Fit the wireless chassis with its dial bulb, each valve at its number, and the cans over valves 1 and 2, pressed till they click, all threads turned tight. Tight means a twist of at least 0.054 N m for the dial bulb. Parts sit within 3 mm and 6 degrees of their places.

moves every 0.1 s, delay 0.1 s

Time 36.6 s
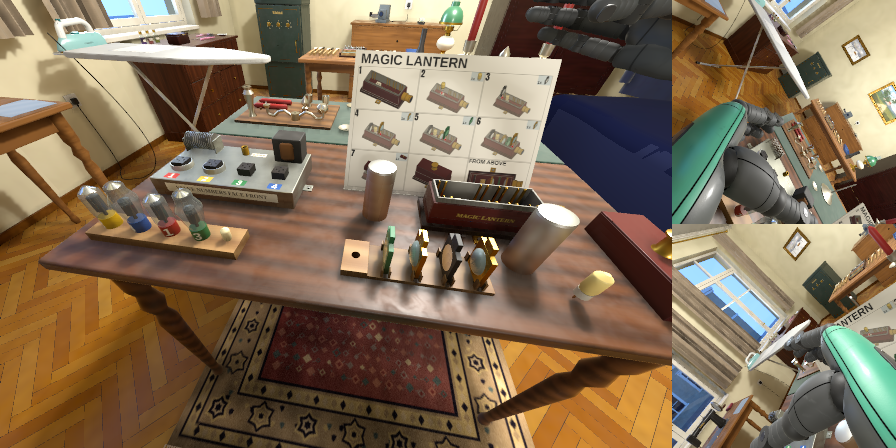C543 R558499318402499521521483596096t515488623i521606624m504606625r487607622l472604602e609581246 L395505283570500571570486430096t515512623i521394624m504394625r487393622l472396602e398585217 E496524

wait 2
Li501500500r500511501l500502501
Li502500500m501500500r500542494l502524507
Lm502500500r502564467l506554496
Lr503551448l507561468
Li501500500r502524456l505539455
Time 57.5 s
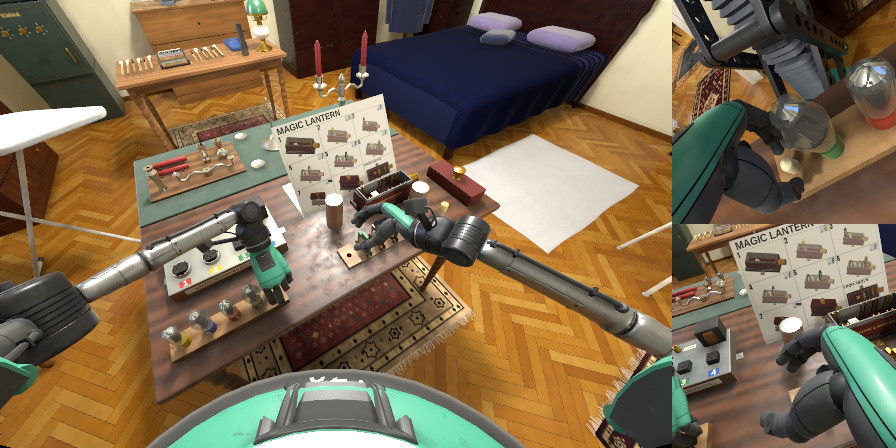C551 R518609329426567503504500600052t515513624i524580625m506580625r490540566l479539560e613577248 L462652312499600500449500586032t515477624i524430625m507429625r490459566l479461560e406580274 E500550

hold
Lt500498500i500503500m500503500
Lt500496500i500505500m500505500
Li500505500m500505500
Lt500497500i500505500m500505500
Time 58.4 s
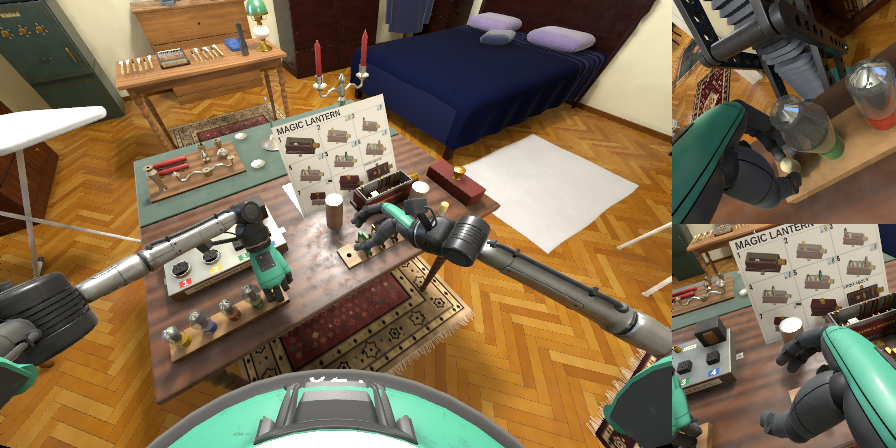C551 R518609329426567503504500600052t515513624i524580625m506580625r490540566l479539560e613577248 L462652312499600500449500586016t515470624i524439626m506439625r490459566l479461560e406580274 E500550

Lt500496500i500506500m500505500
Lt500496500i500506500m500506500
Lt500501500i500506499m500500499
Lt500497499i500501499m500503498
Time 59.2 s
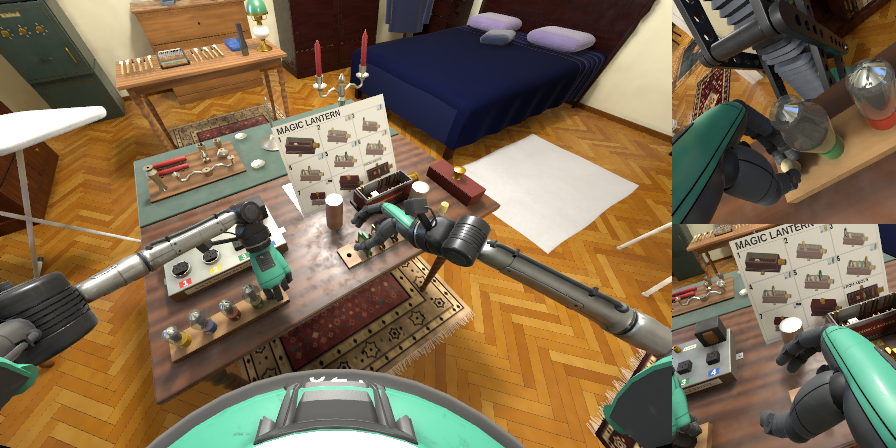C551 R518609329426567503504500600052t515513624i524580625m506580625r490540566l479539560e613577248 L462652312499600500449500586008t515467624i524446625m507443626r490459564l479461557e406580274 E500550

L499492502500497499500m499506497r500500497
L499487502500487500500l500500498
L499484502500476500500r500500497l500500498e481493487
L497483503500468500500
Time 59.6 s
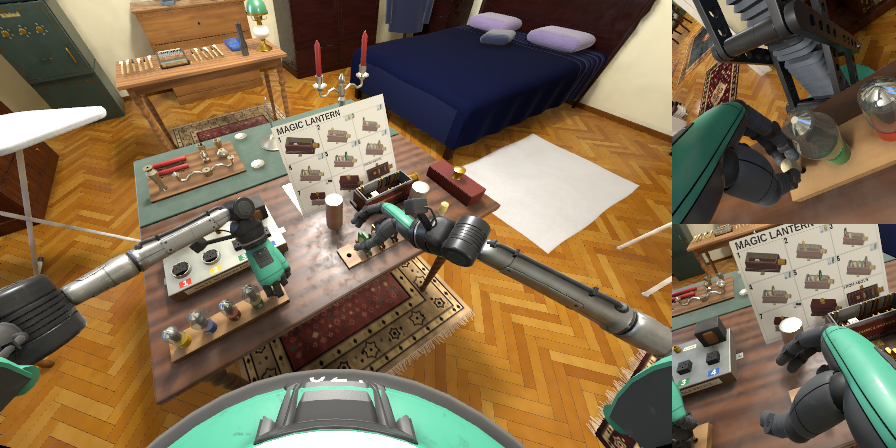C551 R518609329426567503504500600052t515513624i524580625m506580625r490540566l479539560e612577248 L462647312499600500438500579008t515467624i523446625m506443626r490459561l479460555e403579272 E500550

L494484506500464499500r500499497l500499498
L489488510499462499500t500491498i499504499m500506498l500499498
L485492515499462499500t500489497i499504498m500506497r500499498
L483495518500462500500m500507497r499499498
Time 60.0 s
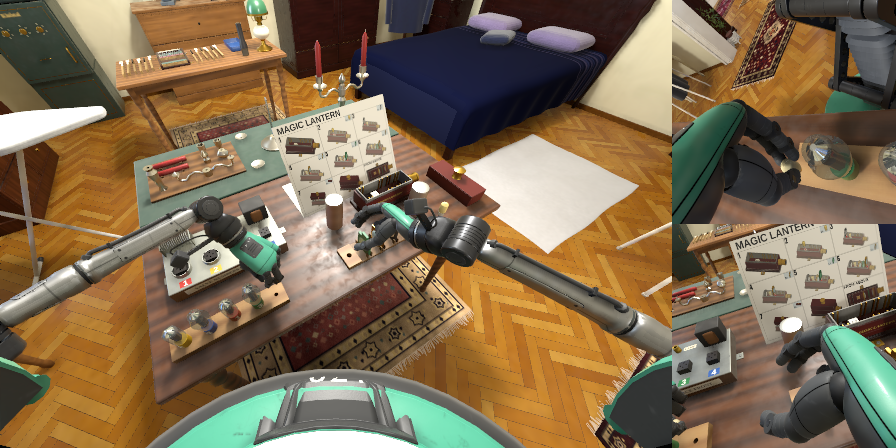C551 R518609329426567503504500600052t515513624i524580625m506580625r490540566l479539560e613577248 L459640315500600499407500536007t515467624i523446625m506443626r490459558l479459552e393575263 E500550

L481496520500462500500l500499499
L480496521500462500500r499499499
L480496521500462500500r500499499e484483485
L480497521500462500500e486482487
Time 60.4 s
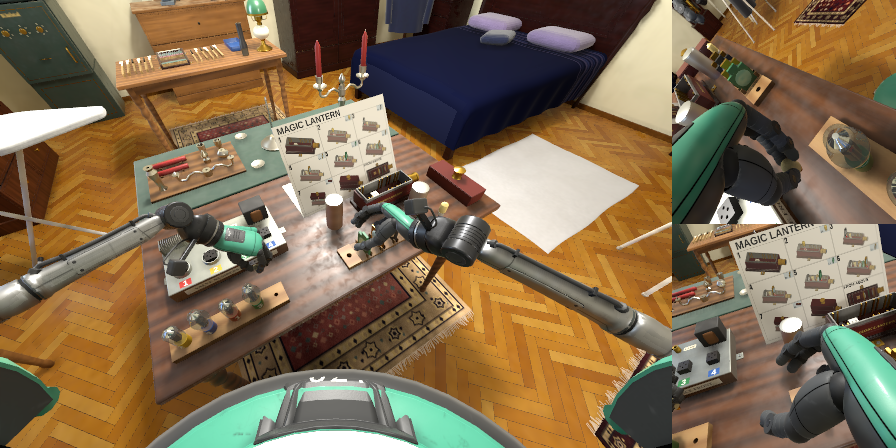C551 R518609329426567503504500600052t515513624i524580625m506580625r490540566l479539560e613577248 L452637323500600499402499479007t515467624i523446625m507443626r490458556l478458551e385570255 E500550

L480497520500462500500
L480496521500462500500
L480497521500462500500
L480497521500462500500
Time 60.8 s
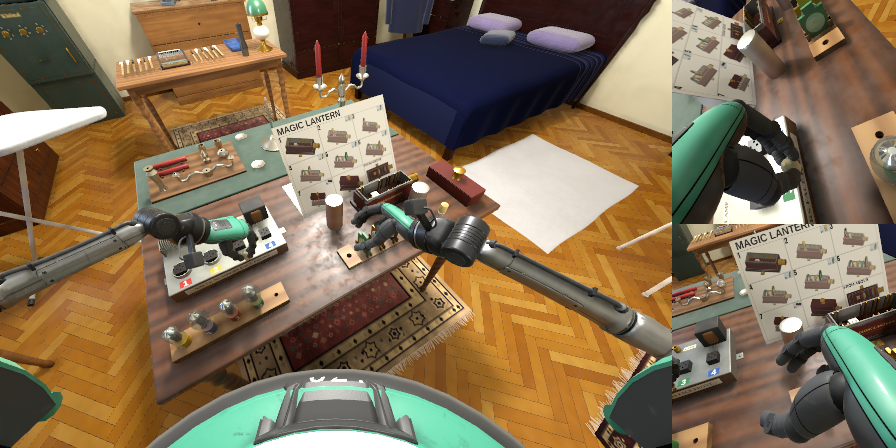C551 R518610329426567503504500600052t515513624i524580625m506580625r490540566l479539560e613577248 L444635331500600500428500430007t515467624i523446625m507443626r490457556l478458551e381565250 E500550

L479496521500461500500
L479496521500461500500
L479496521500461501500
L480496521500461501500
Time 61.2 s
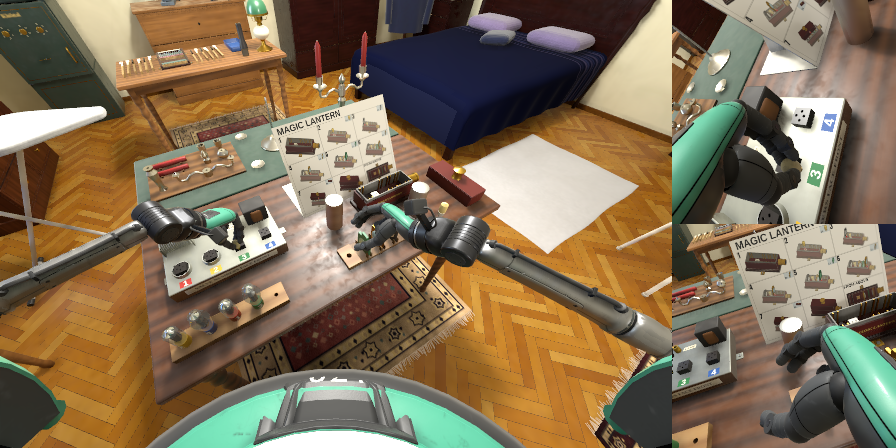C551 R518609329426567503504500600052t515513624i524580625m506580625r490540566l479539560e613577248 L436632339501600500477500403007t515467624i523446625m507443626r490457556l478458551e381566249 E500550

L479496521500461501500
L479497521500461500500
L480497520499461500500
L480497520499461501500t499489497
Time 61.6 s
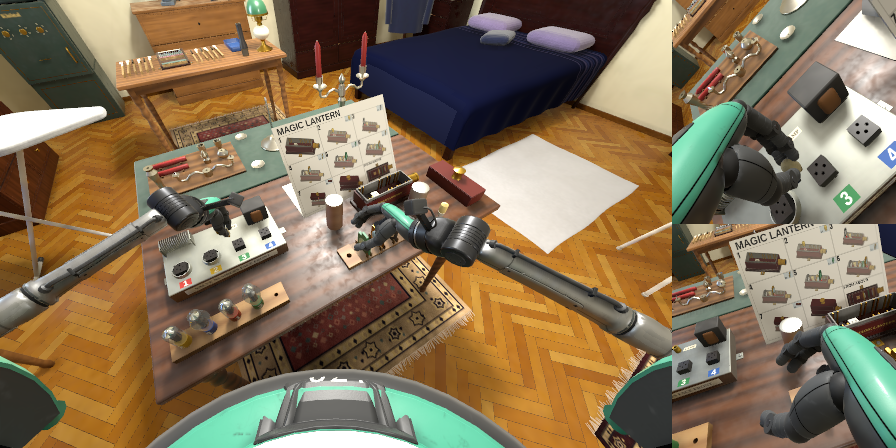C551 R518609329426567503504500600052t515513624i524580625m506580625r490540566l479539560e612577248 L428629348501600501533500406007t515467624i523447625m507443626r490457556l478458551e387575252 E500550

L480497520499461501500i500503500
L481497520499461501500
L482497520498461500500
L482497520498461500500e533504536
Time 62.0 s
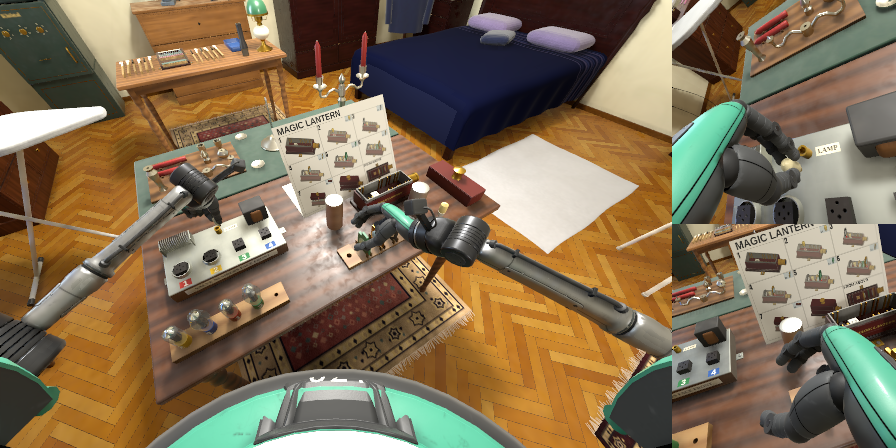C551 R518609329426567503504500600052t515513624i524580625m506580625r490540566l479539560e613577248 L420627356501600501579500438007t515467624i524447626m507443626r490457556l478458551e399583262 E500550

L483499519499461501500e533499536
L487507515499462501500e535498533
L492515510499463500500
L497521506498467500500
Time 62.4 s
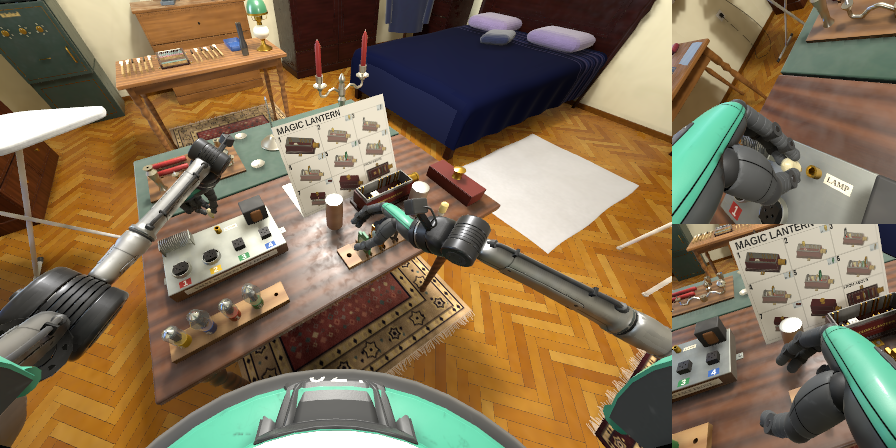C551 R518609329426567503504500600052t515513624i524580625m506580625r490540566l479539560e613577248 L414627362501600502600500491007t515467624i524447626m507443626r490457556l478458551e413582277 E500550

L500521504498473500500
L500514503499484500500
Lt499491497i499502499
Lt499493498i500501499m499506497
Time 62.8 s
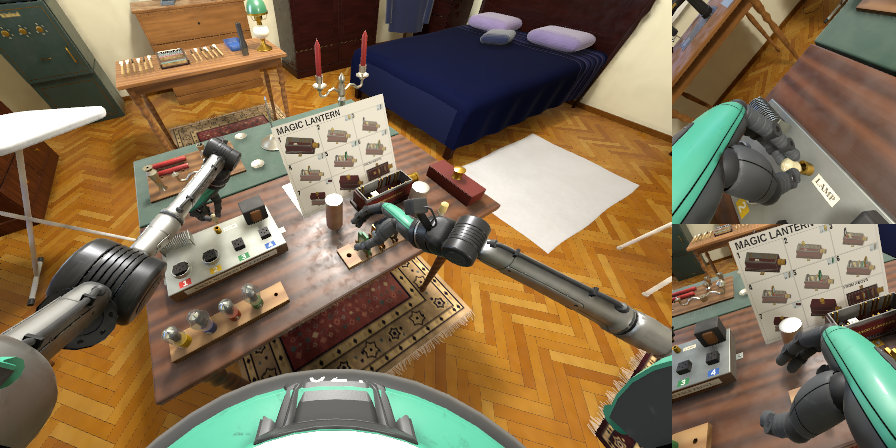C551 R518609329426567503504500600052t515513624i524580625m506580625r490540566l479539560e612577248 L413633363500600501597499523007t515467624i524447626m507443626r490457556l478458551e425579286 E500550

hold
L499503502
L497504501501500501500
L494506499
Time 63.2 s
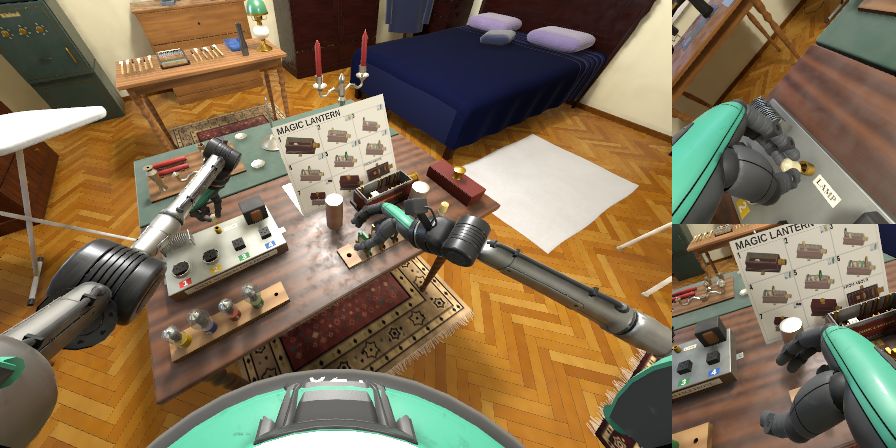C551 R518609329426567503504500600052t515513624i524580625m506580625r490540566l479539560e613577248 L413633363500600501597500523007t515467624i524447625m506443626r490457556l478458551e425579286 E500550

L494508498
L496510500501500500500
hold
hold
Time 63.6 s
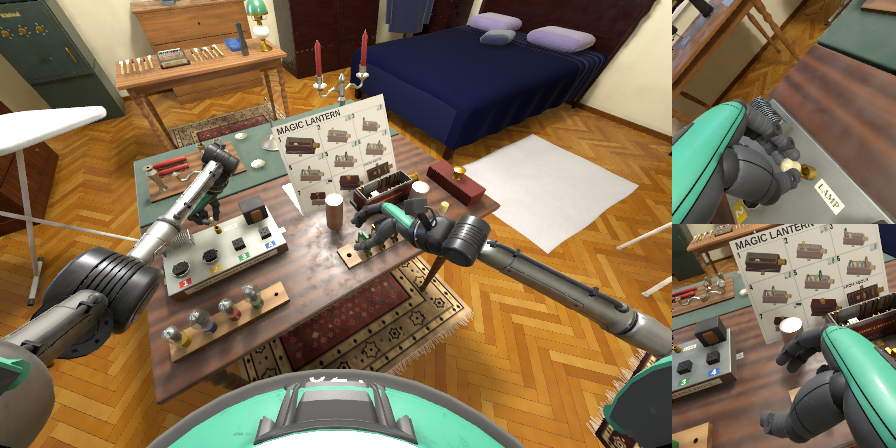C551 R518609329426567503504500600052t515513624i524580625m506580625r490540566l479539560e613577248 L412635361499600503597500523007t515467624i524447625m506443626r490457556l478458551e423581284 E500550

L499503503
hold
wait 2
L499505503499500499500
L499507503
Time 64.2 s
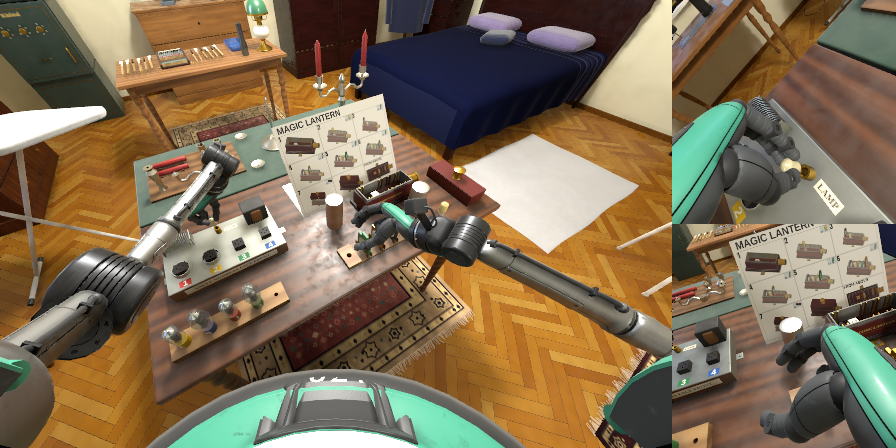C551 R518609329426567503504500600052t515513624i524580625m506580625r490540566l479539560e613577248 L412635361499600503597500523007t515467624i524447625m506443626r490457556l478458551e423581284 E500550

L499508504499500499500
L499509504
L499510503
L499509503
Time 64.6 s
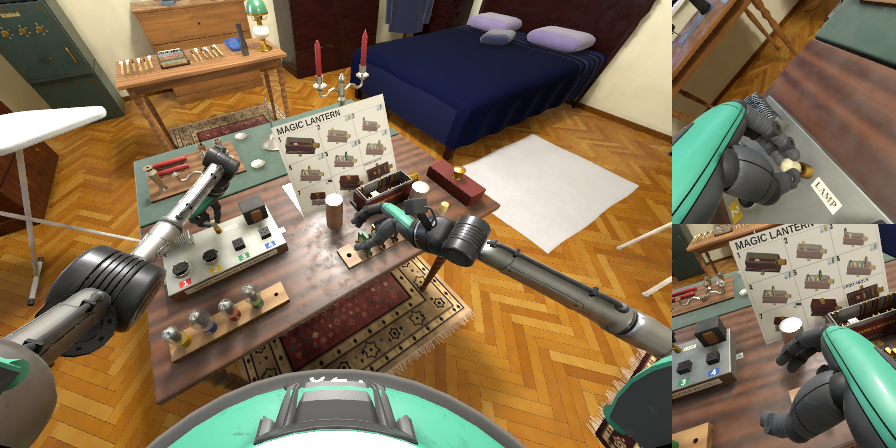C551 R518609329426567503504500600052t515513624i524580625m506580625r490540566l479539560e613577248 L412638361501600501597499523007t515467624i524447625m506443626r490457556l478458551e424581284 E500550

L498507503
Lt499491497
Lt499490496i499502499m500507497
Lt499489496
L499505502499503500500t500487496i499503499m500508497
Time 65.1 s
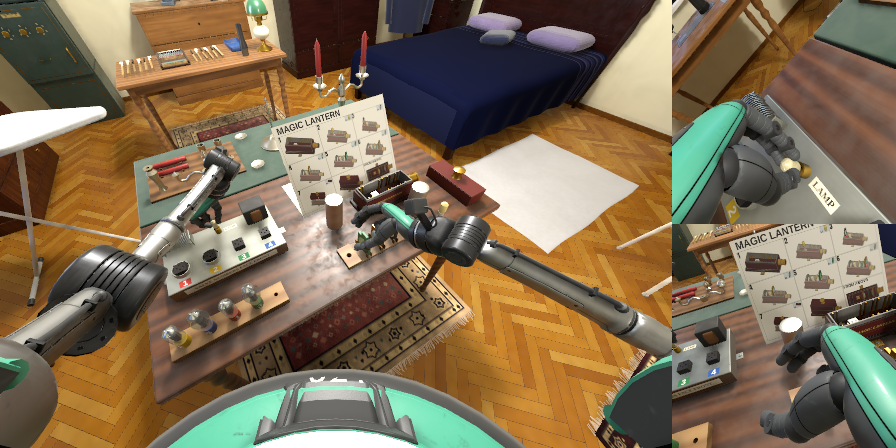C551 R518609329426567503504500600052t515513624i524580625m506580625r490540566l479539560e612577248 L411639362500600502597499523007t515467624i524447625m506443625r490457556l478458551e425581285 E500550

L499505502499519500500t500486496
L498504503499537500500m500508496
L498504503499546500500e460511464
L498504502500544500500
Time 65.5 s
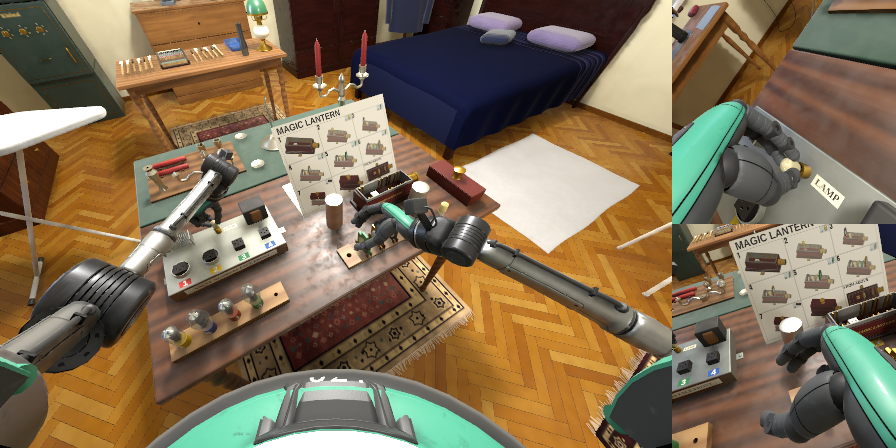C551 R518609329426567503504500600052t515513624i524580625m506580625r490540566l479539560e612577248 L412639362501600501600500496006t515467624i524447625m506444625r490457556l478458551e418584279 E500550

L498504502500529500500
hold
hold
hold
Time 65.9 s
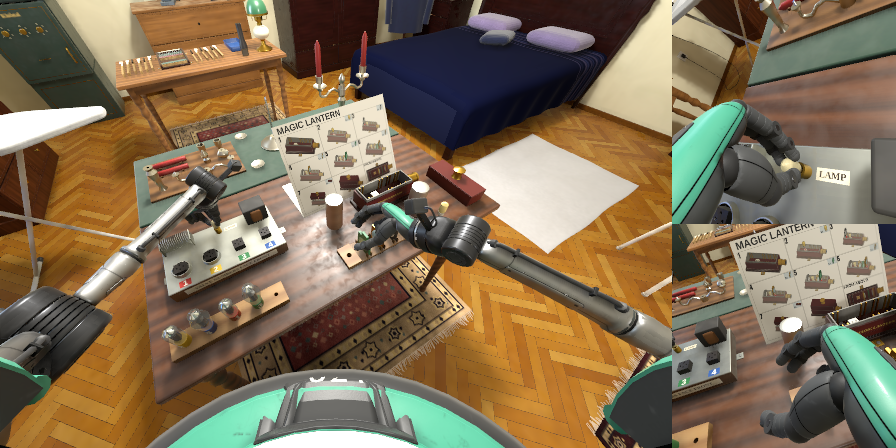C551 R518609329426567503504500600052t515513624i524580625m506580625r490540566l479539560e613577248 L412639362500600500589500455006t516467624i524447625m507444625r490457556l478458551e408585271 E500550

L499504502500520500500
L500504501500539500500
L500504500500547500500
L500505501500548500500e467482477
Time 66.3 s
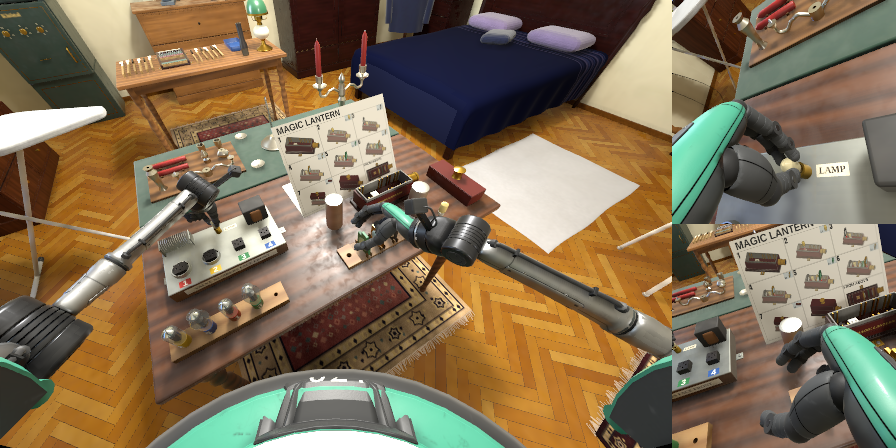C551 R518609329426567503504500600052t515513624i524580625m506580625r490540566l479539560e612577248 L412639362500600500574500433006t515467624i524447625m507443625r490457556l478458551e402583266 E500550

L501505502500548500500e470478483
L501505502500545499500
L500505502500529499500
hold
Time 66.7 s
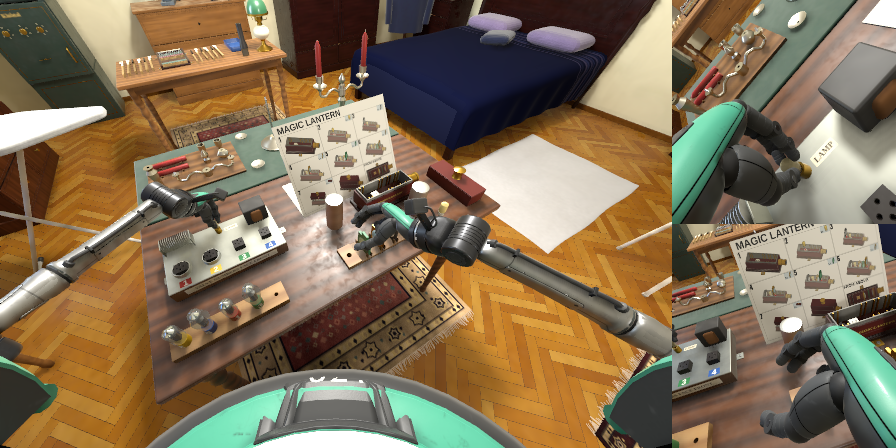C551 R518609329426567503504500600052t515513624i524580625m506580625r490540566l479539560e613577249 L413639362499600499516500401006t515466624i524447625m507443625r490457556l478458551e391576260 E500550

hold
hold
L499505502499517499500
L498506501499532499500e490484501
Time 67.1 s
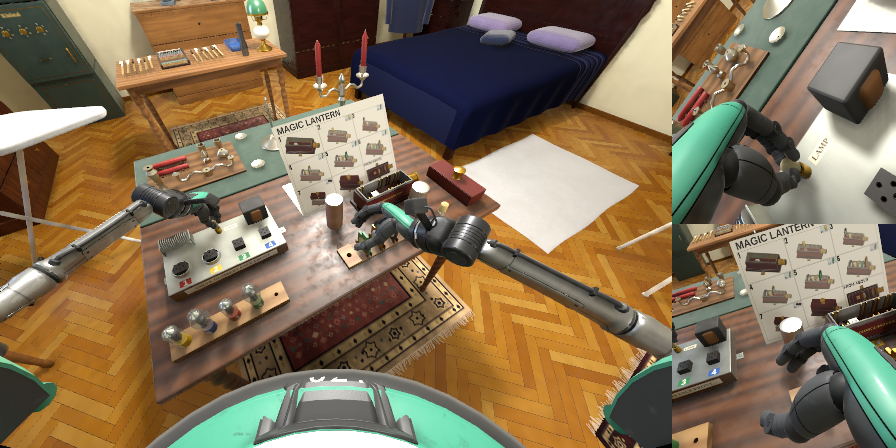C551 R518609329426567503504500600052t515513624i524580625m506580625r490540566l479539560e613577248 L413639362500600500506500400006t515467624i524447625m507443625r490457556l478458551e390574260 E500550

L497506501500538499500
L497506502500538500500
L497506502500539500500
L496506503499542500500
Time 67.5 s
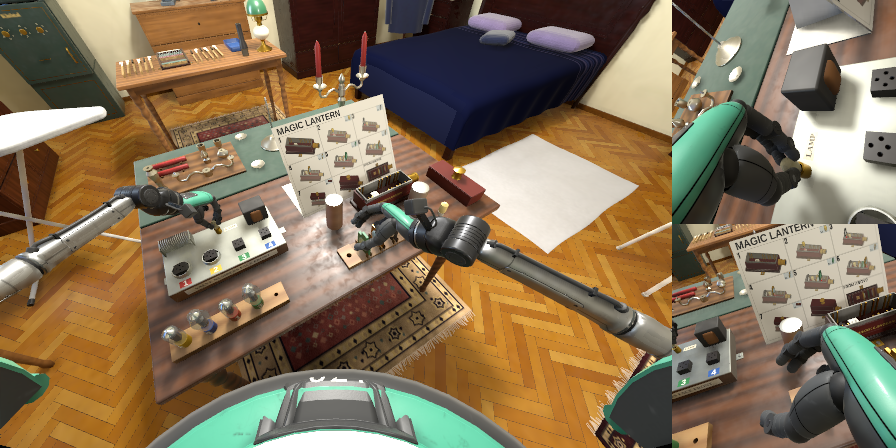C551 R518609329426567503504500600052t515513624i524580625m506580625r490540566l479539560e613577248 L412639361499600500458500409006t516466624i524447625m507443625r490457556l478458551e389571263 E500550

L496506504500543499500
L496506504500529499500
hold
Lt498486495m499508497
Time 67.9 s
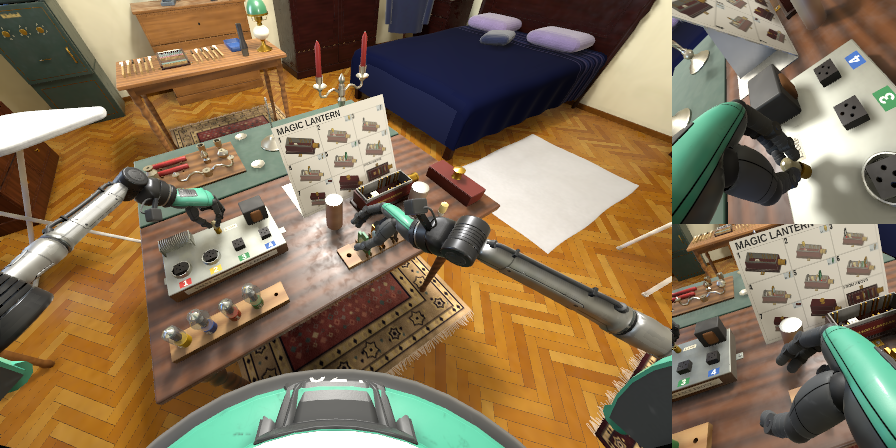C551 R518609329426567503504500600052t515513624i524580625m506580625r490540566l479539560e612577248 L412639361500600500418500443006t516466624i524447625m507443625r490457556l478458551e397572274 E500550

hold
Lt498490497i499502499m500506498
L495505505500499500500t500497499i500501500m500502499
L495504504500497500500t500501500i500499500m501500500
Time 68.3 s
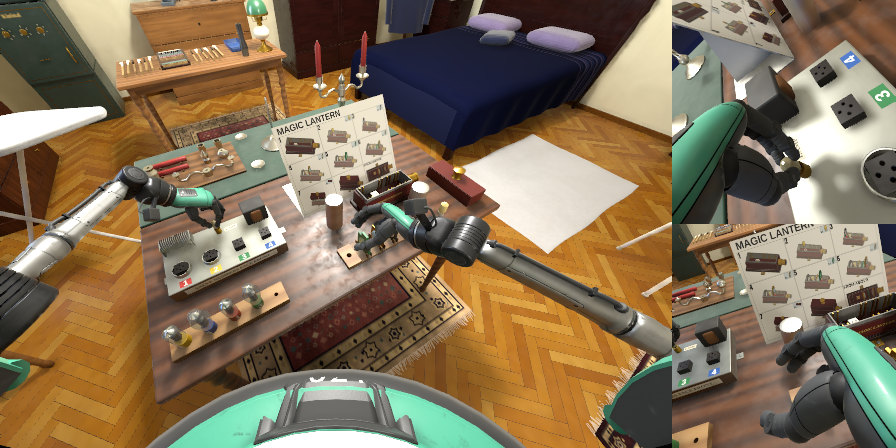C551 R518609329426567503504500600052t515513624i524580625m506580625r490540566l479539560e612577249 L412639361500600500417500445006t516466624i524446625m506443625r490457556l478458551e398572275 E500550

L495504504499492500500t500502500i500499500m500499500
L496504503499485500500t500502500i500498500m500498500
L496504503499474501500t500503500i500498500m500498499
L497504503499465501500t500505500i500493499m500494499r500501501l500501501
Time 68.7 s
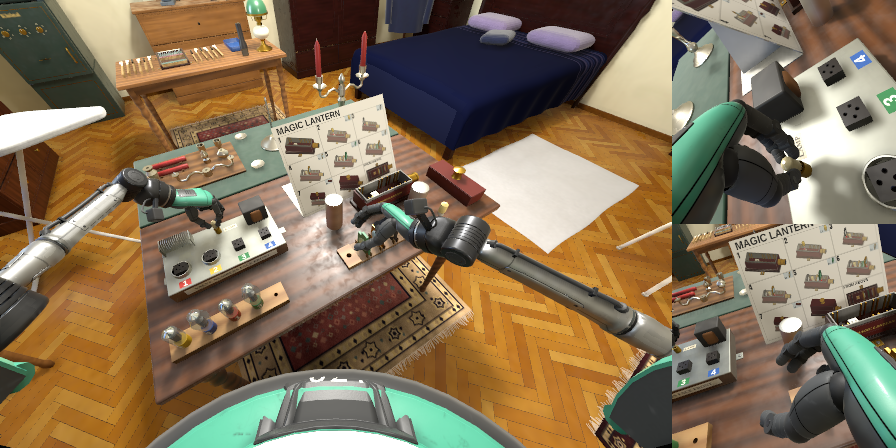C551 R518609329426567503504500600052t515513624i524580625m506580625r490540566l479539560e612577248 L412639361500600499424500435011t516468624i524444626m507441626r490457556l478458551e395572271 E500550

L499504502500462500500t499505500i500488499m500492499r500503503l500500503
L500503502500461500500t499503500i500488499m500494500r500502506l500501504e488503474
L500502503500460499500i499494500r500501504l501503504e501519477
L498501504500458500500i499500501r500500503l501502505e513529481
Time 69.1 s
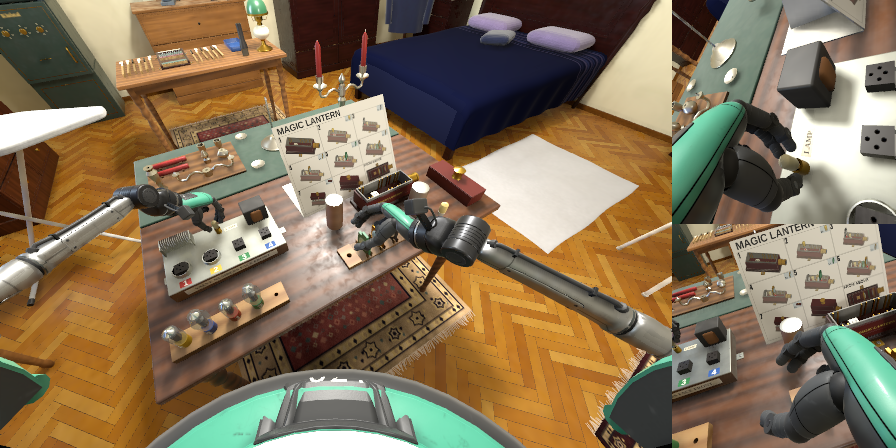C551 R518609329426567503504500600052t515513624i524580625m506580625r490540566l479539560e613577248 L412640360500600499468499405025t515473624i525433625m507433625r490460559l478459554e389572261 E500550

L497501504500453501500r500500502e521531489
L496502504500447501500r500500502
L496503504500443501500r500500502l500500502
L497503503499440500500r500500502
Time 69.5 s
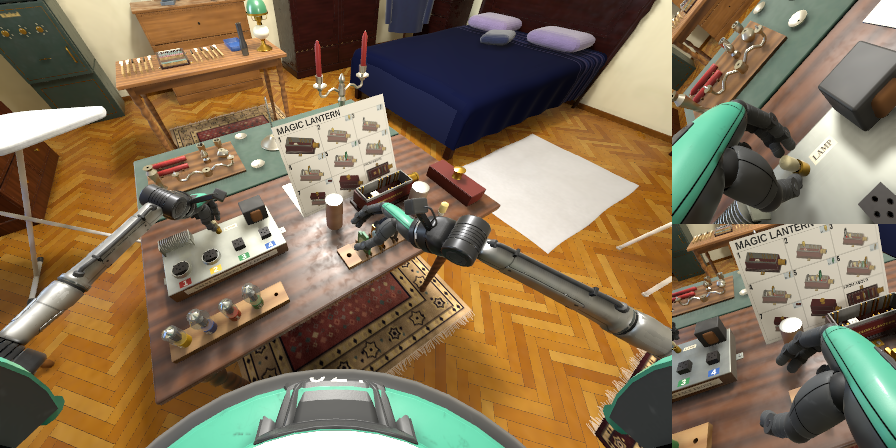C551 R518609329426567503504500600052t515513624i524580625m506580625r490540566l479539560e613577248 L413639361501600500534499406026t515473624i524433626m507433625r490460563l479461558e398584258 E500550

L498502503498439500500r500500502
L499502503498439501500r500500502
L499503503498440501500e548493544
L500503502497442501500
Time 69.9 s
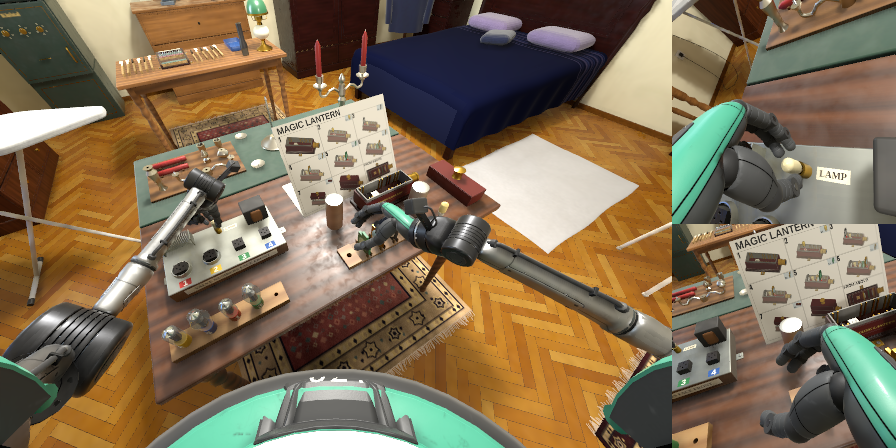C551 R518609329426567503504500600052t515513624i524580625m506580625r490540566l479539560e613577248 L412639362501600501594499466025t515473624i524433626m507433625r490460565l478461560e417590270 E500550

L501502502497460500500
L502502502498483500500
hold
hold
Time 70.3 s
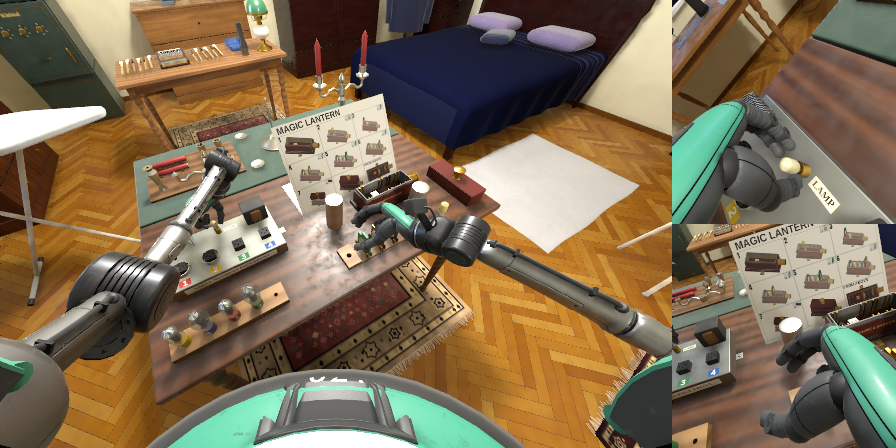C551 R518609329426567503504500600052t515513624i524580625m506580625r490540566l479539560e612577248 L412639361500600500597500523025t515473624i524433626m507433625r490460566l478461560e429583284 E500550

Li500502500m500501501
Lt500497501i500506500m500504501
Lm500505500
Lt500496501i500506500m500506500
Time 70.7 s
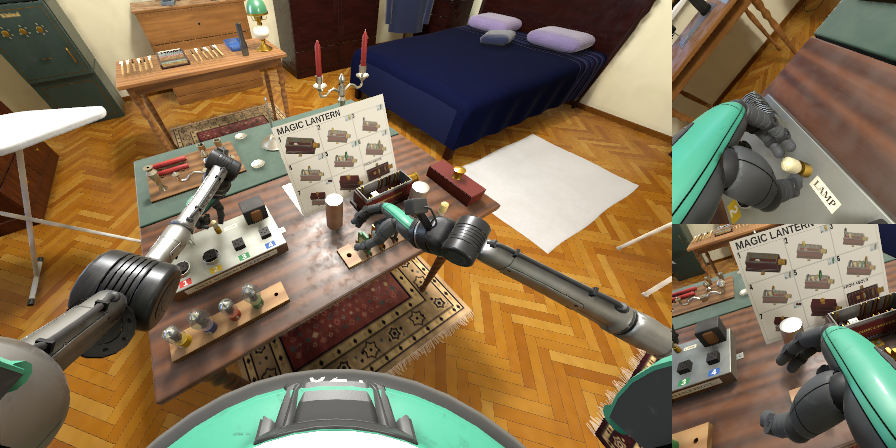C551 R518609329426567503504500600052t515513624i524580625m506580625r490540566l479539560e613577248 L412639361500600500597500523023t515473624i524435626m507434626r490460566l478461560e429583285 E500550

Lt500495500i500506500m500506500
L499503503t500494500i500506500m500506500
Lt500494500i500506500m500506500
Lt500498499m500502499
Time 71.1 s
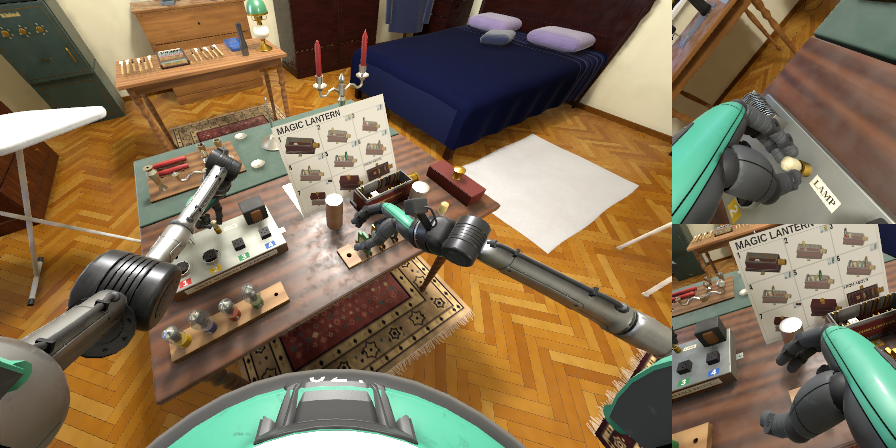C551 R518609329426567503504500600052t515513624i524580625m506580625r490540566l479539560e613577248 L412639361500600500597500523011t515468625i524442626m507441626r490460566l478461560e429583285 E500550

Lt500494498i499503498m499503498r500500499l501500499
Lt501489496i498505497m499505497r500500497l501500497
L499503503500501500500t501485495i498506497m499507497
L499503502500517500500r500500497
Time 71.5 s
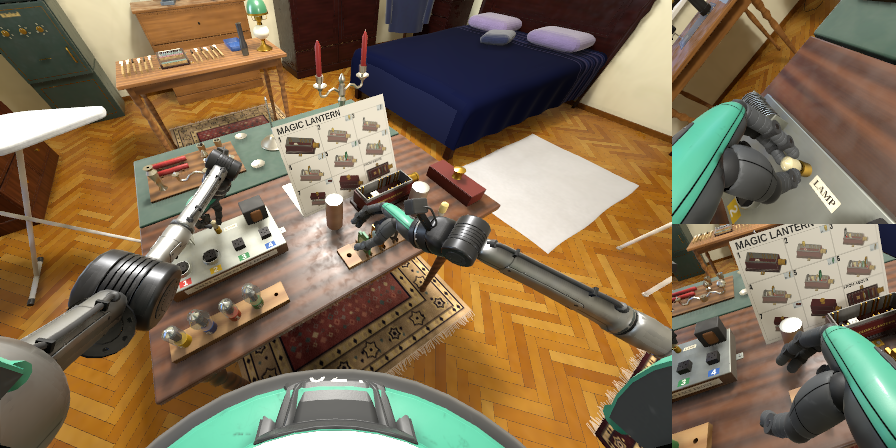C551 R518609329426567503504500600052t515513624i524580625m506580625r490540566l479539560e613577248 L412639361500600500597500523008t515466625i524444626m506442625r490460565l479461559e430583285 E500550

L499502502500539500500i499507498r500500497l501500498
L498502501501551500500l501500498
L498503501501554499500t501487496r500500497l500500498e456512455
L498503502500554499500r500500497l500500498
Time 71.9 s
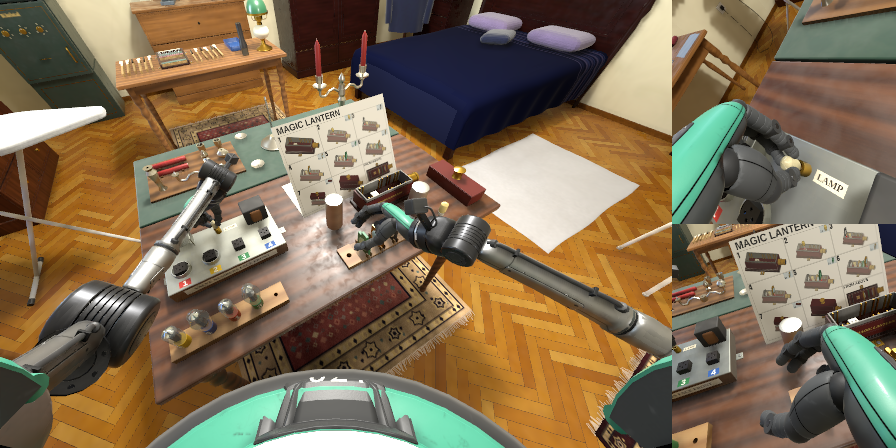C551 R518609329426567503504500600052t515513624i524580625m506580625r490540566l479539560e612577248 L412639361500600500597500476007t516466624i524444626m506443625r490460561l479461556e419589273 E500550

L498503502500554500500
L498503502501555500500t499487496r500499498l500499498
L498503502501555499500e461479477
L498503502500551499500
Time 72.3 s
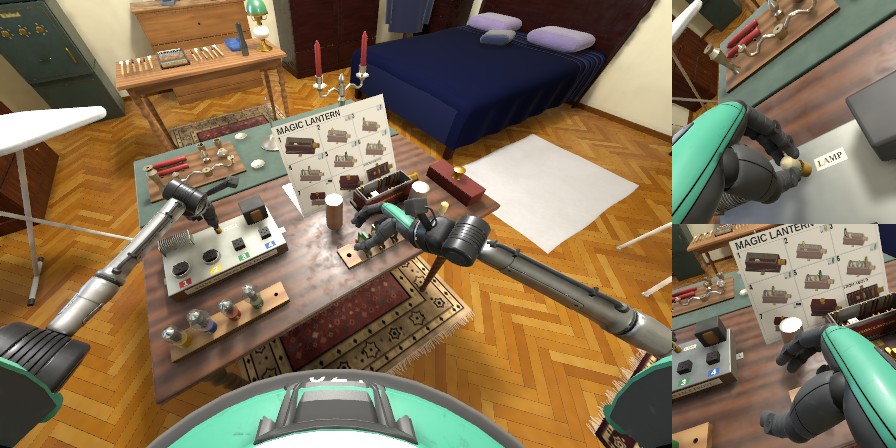C551 R518609329426567503504500600052t515513624i524580625m506580625r490540566l479539560e612577248 L413640361499600499551500414007t516466624i524444626m506443625r490460558l479460553e402587259 E500550

L498503502500548499500r500499499l500499499
L498504502500546499500
L497503502500543499500
L496503502500542499500r499499499l500499499
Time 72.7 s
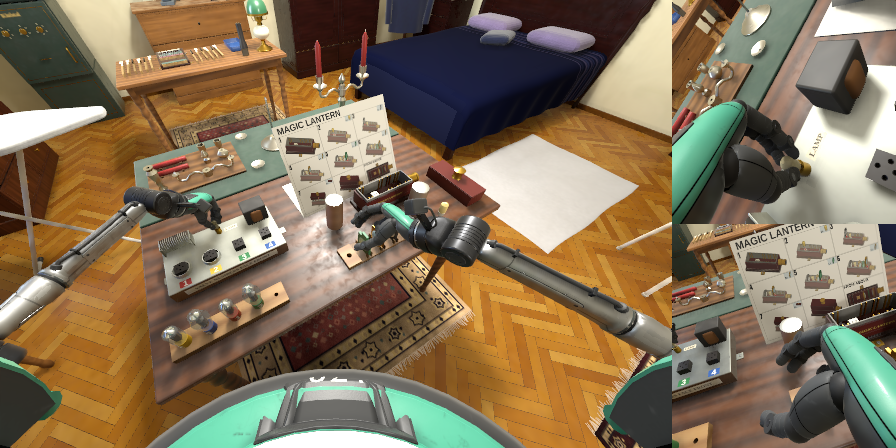C551 R518609329426567503504500600052t515513624i524580625m506580625r490540566l479539560e613577248 L413640361499600499481499402007t515465624i524444626m506443625r490459557l478459552e393578258 E500550

L496503503500543499500
L495503504500545499500
L495503505500536499500
L495503505500519499500
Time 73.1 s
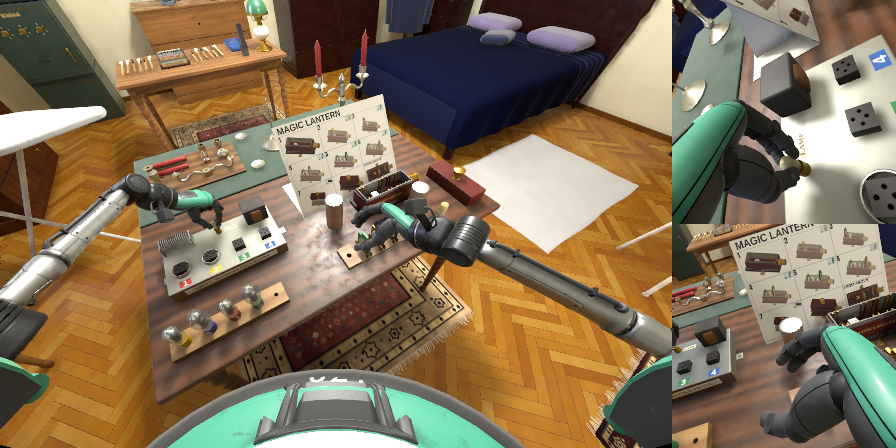C551 R518609329426567503504500600052t515513624i524580625m506580625r490540566l479539560e613577248 L412640361500600499427499432007t515465624i524444626m506442626r490458556l478458551e397576269 E500550

hold
hold
hold
L496503505
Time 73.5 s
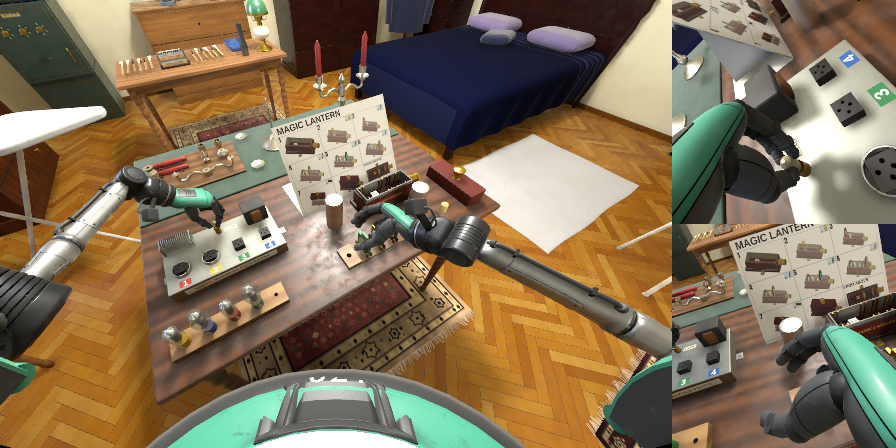C551 R518609329426567503504500600052t515513624i524580625m506580625r490540566l479539560e612577248 L412640361500600499416500445007t515465624i524444626m506442626r490458556l478458551e401574274 E500550

Lt500491497i499506498m500505498r500499499
L496503504500498501500t500497499i499502499m500502499r500499500
L496503504500496501500t500501500i500499500m500499500r500501500
L496503503500492500500t500501500i500498500m500499500r500501500
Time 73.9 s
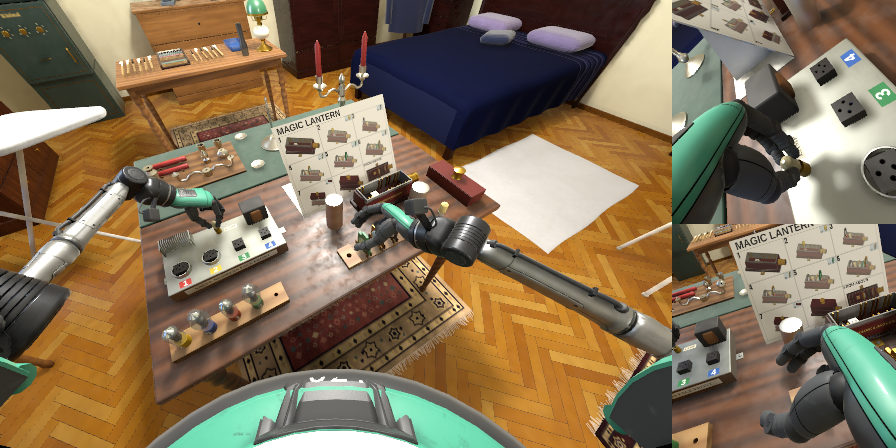C551 R518609329426567503504500600052t515513624i524580625m506580625r490540566l479539560e612577248 L412640361500600499417499444008t515466624i524444626m506442626r490457556l478458551e400574274 E500550

L496503503500485500500t500502500i500498500m500498500
L497503503499472500500t500502500i500498500m500498500
L499504502499461500500t500505500i500493500m500495500r500500502l500501501
L500503502500455500500t500506500i500490499m500493499r500501504e489513462
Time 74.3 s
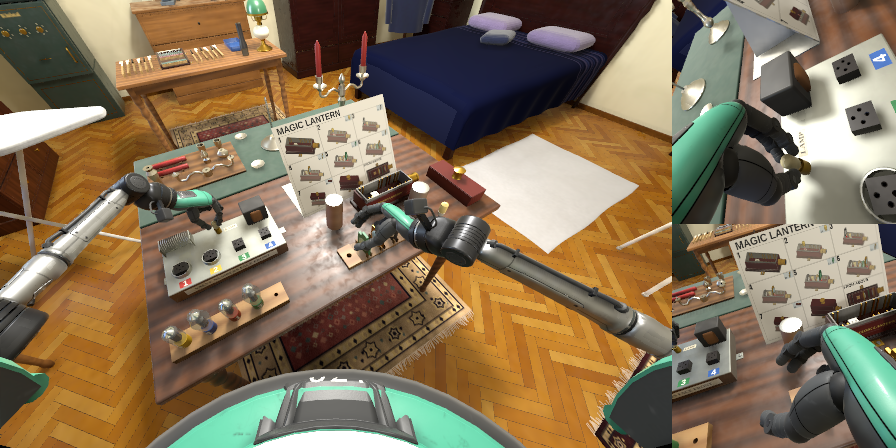C551 R518609329426567503504500600052t515513624i524580625m506580625r490540566l479539560e613577248 L411640361499600499439498421013t515468624i525440626m506439626r490458556l478458551e396576267 E500550

L500502503500453500500i499491499m500495499r500499505l501502505e504524468
L498501504500451500500i499497500r500501506l501501503
L497502504500448500500l501502504
L497502504500444501500i500502500r500502503l501502503
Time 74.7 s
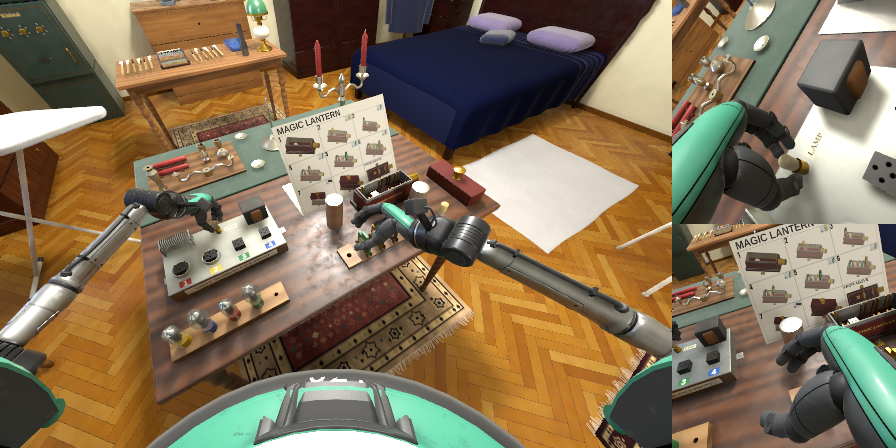C551 R518609329426567503504500600052t515513624i524580625m506580625r490540566l479539560e613577248 L413640361501600499503499400026t515473624i524431625m506433625r490459562l478460555e396583256 E500550

L497503503499441501500r500500502
L498502503499440501500r500500502l500500502
L498502503499439501500
L499502503498439501500
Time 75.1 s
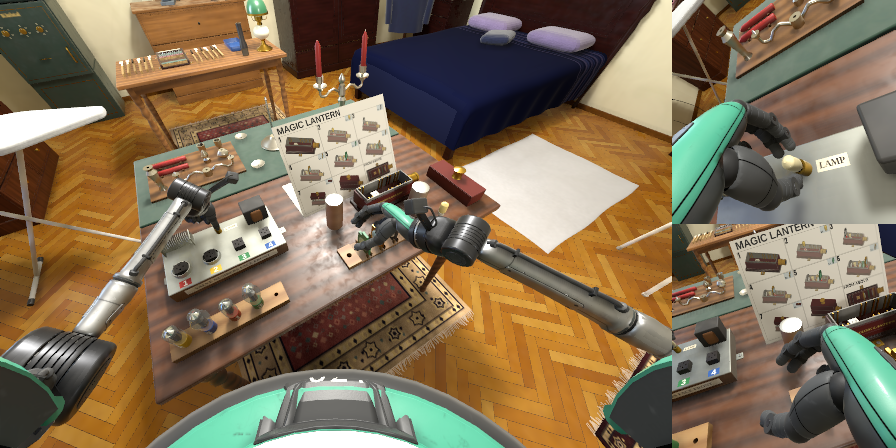C551 R518609329426567503504500600052t515513624i524580625m506580625r490540566l479539560e613577248 L412640361501600501577499436025t515473624i524433625m506433625r490460565l479462558e411592261 E500550

L500503503497439501500l500499501
L501503504497442501500e542477548
L502502503498460501500e526479533
L501501502498483501500
